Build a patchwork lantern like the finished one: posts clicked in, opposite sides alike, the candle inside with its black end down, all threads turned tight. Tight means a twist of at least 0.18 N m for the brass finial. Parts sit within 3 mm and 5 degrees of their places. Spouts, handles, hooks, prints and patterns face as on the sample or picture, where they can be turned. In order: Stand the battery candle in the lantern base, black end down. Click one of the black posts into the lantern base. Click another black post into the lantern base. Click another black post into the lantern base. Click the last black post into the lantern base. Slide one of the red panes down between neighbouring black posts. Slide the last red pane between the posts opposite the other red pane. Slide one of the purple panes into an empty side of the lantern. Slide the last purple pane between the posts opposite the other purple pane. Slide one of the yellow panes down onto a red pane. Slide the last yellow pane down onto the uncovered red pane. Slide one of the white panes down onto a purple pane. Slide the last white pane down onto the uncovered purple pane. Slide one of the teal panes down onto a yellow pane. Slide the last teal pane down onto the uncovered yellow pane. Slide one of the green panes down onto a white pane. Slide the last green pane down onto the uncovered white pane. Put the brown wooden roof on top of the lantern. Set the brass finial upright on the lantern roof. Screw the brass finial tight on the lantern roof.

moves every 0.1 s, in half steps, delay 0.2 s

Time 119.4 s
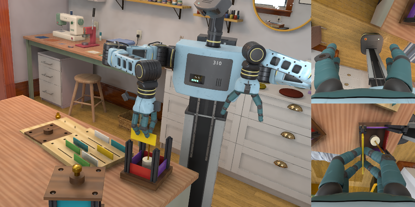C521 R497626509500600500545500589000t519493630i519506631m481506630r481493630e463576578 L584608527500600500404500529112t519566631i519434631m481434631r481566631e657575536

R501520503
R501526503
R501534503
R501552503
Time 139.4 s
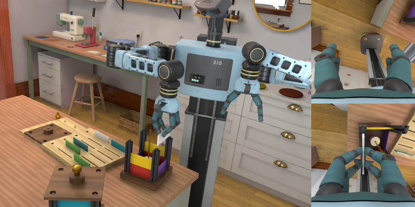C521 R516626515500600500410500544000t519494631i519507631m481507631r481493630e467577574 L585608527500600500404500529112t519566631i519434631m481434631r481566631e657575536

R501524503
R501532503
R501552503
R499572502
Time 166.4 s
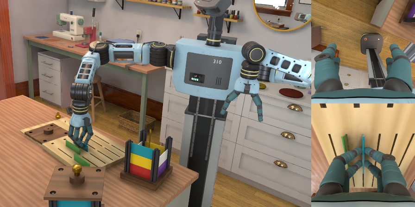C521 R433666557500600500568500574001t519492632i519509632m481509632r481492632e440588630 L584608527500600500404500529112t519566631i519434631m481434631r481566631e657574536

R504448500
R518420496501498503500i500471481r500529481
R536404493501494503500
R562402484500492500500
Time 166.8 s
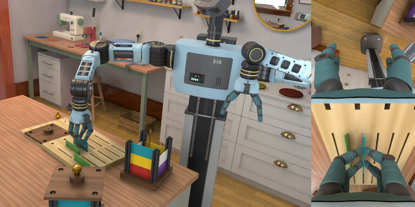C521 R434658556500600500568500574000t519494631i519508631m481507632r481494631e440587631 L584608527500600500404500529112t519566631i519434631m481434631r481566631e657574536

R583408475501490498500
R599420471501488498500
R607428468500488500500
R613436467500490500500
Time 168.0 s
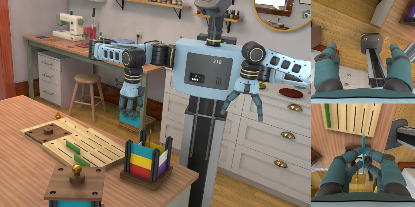C521 R489623539499600500553500585000t519494631i519508631m481507632r481493631e446579601 L584608527500600500404500529112t519566631i519434631m481434631r481566631e657574536

R606502470498488499500
R575520480498490499500
R543530490499492497500
R517526498
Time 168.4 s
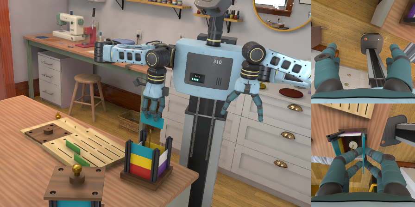C521 R508622534499600500546501589000t519494631i519508631m481507632r481493631e454577587 L585608527500600500404500529112t519566631i519434631m481434631r481566631e657574536

hold
hold
hold
hold
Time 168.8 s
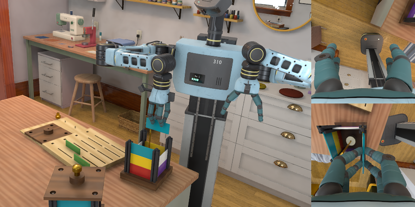C521 R510625533500600500545500589000t519494631i519508631m481507632r481493631e455579586 L584608527500600500404500529112t519566631i519434631m481434631r481566631e657574536

hold
hold
R498500503
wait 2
R499498502
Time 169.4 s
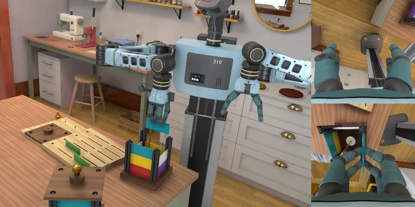C521 R510626533500600500545500589000t519494631i519508631m481507632r481493631e455579586 L584608527500600500404500529112t519566631i519434631m481434631r481566631e657574536

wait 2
R501502503
R501508503499498502500
R499514502
R499518502
R499524502
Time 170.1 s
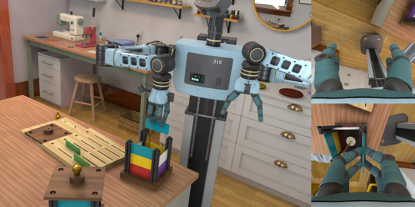C521 R510626533500600500544501590000t519494631i519508631m481507632r481493631e455579586 L584608527500600500404500529112t519566631i519434631m481434631r481566631e657574536

R501530503
R501542503e501512498
R502552501e501512498
R499548502500500500500e501514498
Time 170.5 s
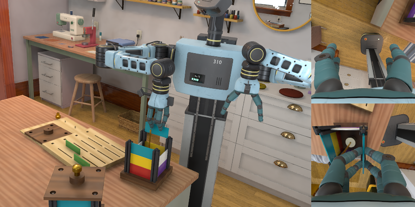C521 R510630533499600500544501590000t519494631i519508631m481507632r481494631e454581586 L584608527500600500404500529112t519566631i519434631m481434631r481566631e657574536

R499536502
R499518502
Rt500514493i500477486m500475485r500523486
R501502503t500505498i500492496m500491496r500508496
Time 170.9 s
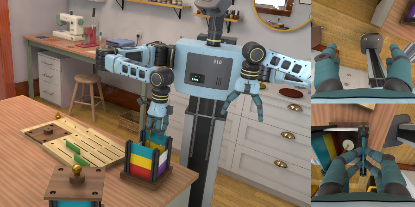C521 R510639533499600500544500590000t519494631i519508631m481507632r481494631e454584586 L584608527500600500404500529112t519566631i519434631m481434631r481566631e657574536

Rt500499500i500501500m500501500r500499500
R499502502t500497500i500503500m500503500r500497500
Rt500495500i500505500m500505500r500495500
Rt500493499i500507499m500507499r500493499
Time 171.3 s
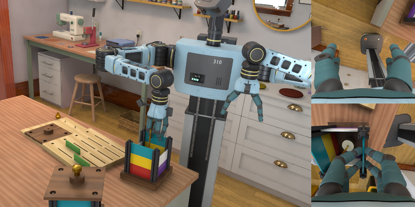C521 R510640533499600500544501590001t519492631i519509631m481509632r481492631e454584586 L584608527500600500404500529112t519566631i519434631m481434631r481566631e657574536

Rt500494500i500506500r500494500
Ri500502500m500503499r500497500
R501494503
R501476503
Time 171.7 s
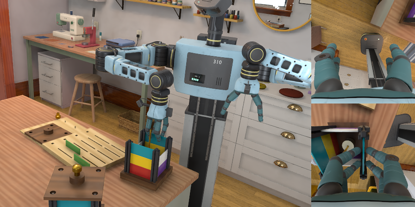C521 R509640533499600500544500590013t519486631i519516631m481515631r481486631e454584586 L584608527500600500404500529112t519566631i519434631m481434631r481566631e657574536

R499452502
R491428500500504500500
R478416499500508500500
R450428495500512500500
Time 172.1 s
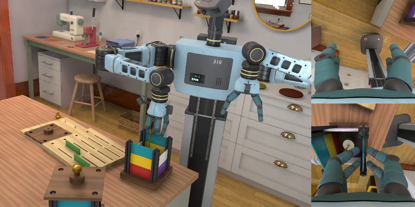C521 R509635533499600500544501590013t519485631i519515631m481515631r481485631e454581586 L584608527500600500404500529112t519566631i519434631m481434631r481566631e657574536

R422452493500512500500
R398484489500512500500
R388508487500512500500
R383528487500512500500
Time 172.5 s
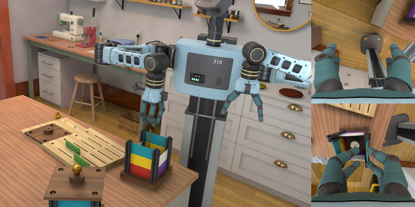C521 R502624532500600499549501587013t519485631i519515631m481515631r481485631e452578590 L585608527500600500404500529112t519566631i519434631m481434631r481566631e657574536

R385540488502512501500
R388548487499512502500
R391552487499510502500
R392556488499510502500
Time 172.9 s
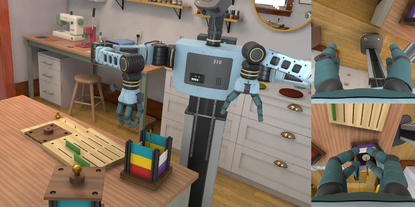C521 R478628529501600500556499583013t519485631i519515631m481515631r481485631e446582599 L584608527500600500404500529112t519566631i519434631m481434631r481566631e657574536

R394560489499510502500e494514510
R397566488499510502500e499514502
R401572488498510503500
R414578490498510503500
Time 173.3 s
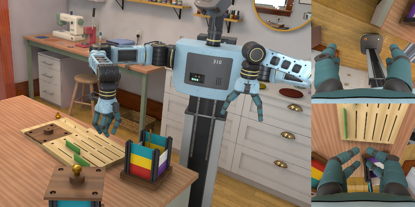C521 R459639526501600500562499579013t519485631i519515631m481515631r481485631e445584602 L584608527500600500404500529112t519566631i519434631m481434631r481566631e657574536

R429582492499510502500
R453570494499508502500
R476554498499506502500
R493532501
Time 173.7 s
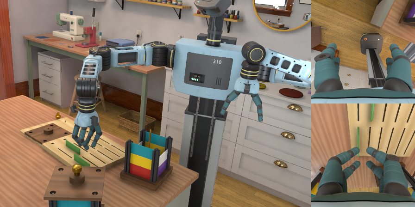C521 R443653524501600500567499575013t519485631i519515631m481515631r481485631e446589600 L584608527500600500404500529112t519566631i519434631m481434631r481566631e657574536

hold
hold
hold
R502498501
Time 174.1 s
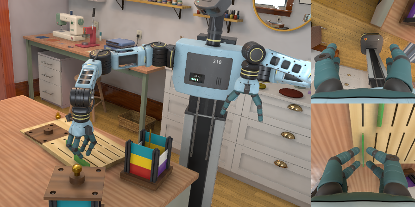C521 R441659524500600500568500573013t519485631i519515631m481515631r481485631e446590600 L584608527500600500404500529112t519566631i519434631m481434631r481566631e657574536

hold
R502508501
R503524499
R504536500499500502500
R503536502
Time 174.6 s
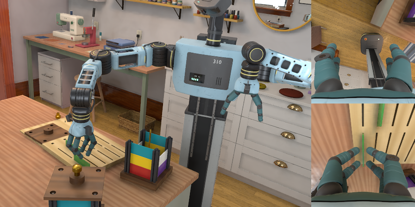C521 R441660524500600500568500573013t519485631i519515631m481515631r481485631e447591599 L584608527500600500404500529112t519566631i519434631m481434631r481566631e657574536

R502526501t500505500i500496500m500496500r500505500
R501514503
Rt500505500i500495500m500496500
R501500503t500505500i500495500m500496500r500505500
